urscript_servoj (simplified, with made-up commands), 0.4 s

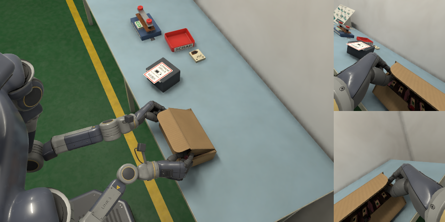R joints 10 -7 -41 101 -72 -44 134, 514 -69 98, 82 40 -41, 52 -83 23, 0, tips 17 36 124, 16 54 126, 6 45 63, -10 43 56, -22 42 51. L joints 35 -16 -46 106 -60 -23 114, 518 117 99, 80 -43 -41, -55 -81 -22, 0, tips 17 -36 125, 16 -53 126, 7 -45 63, -10 -43 56, -22 -42 51. Torso joints 587. Base. Camera 254 -449 1032, 24 52 -82, 91 -42 -1
right: servoj([0.1749, -0.1231, -0.7229, 1.7697, -1.2625, -0.7709, 2.3351])
right: rq_move(255)
right: set_thumb([0.017, 0.036, 0.124])
right: set_index([0.016, 0.054, 0.126])
right: set_middle([0.006, 0.045, 0.063])
right: set_ring([-0.010, 0.043, 0.056])
right: set_little([-0.022, 0.042, 0.051])
left: servoj([0.6125, -0.2868, -0.8115, 1.8463, -1.0521, -0.4060, 1.9863])
left: rq_move(255)
left: set_thumb([0.017, -0.036, 0.125])
left: set_index([0.016, -0.053, 0.126])
left: set_middle([0.007, -0.045, 0.063])
left: set_ring([-0.010, -0.043, 0.056])
left: set_little([-0.022, -0.042, 0.051])
set_torso([0.587])
set_base([0.000, 0.000, 0.0000])

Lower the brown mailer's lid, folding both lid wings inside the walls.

right: servoj([0.1677, -0.1565, -0.7232, 1.7776, -1.2823, -0.7552, 2.3446])
right: set_thumb([0.010, 0.058, 0.115])
right: set_index([0.021, 0.026, 0.113])
right: set_little([-0.021, 0.042, 0.051])
left: servoj([0.5986, -0.3274, -0.7854, 1.8511, -1.0590, -0.3646, 1.9705])
left: set_thumb([0.009, -0.059, 0.115])
left: set_index([0.021, -0.026, 0.112])
left: set_little([-0.021, -0.042, 0.051])
